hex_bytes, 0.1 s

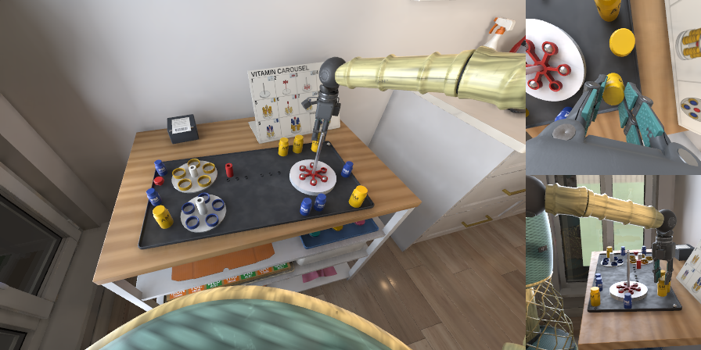R 223 470 689, 1 100 1, 32 -1 95, 31. Camera 1372, 0 71 70, 100 0 0

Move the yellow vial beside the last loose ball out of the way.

81D7BB7F17F67FC800CE8
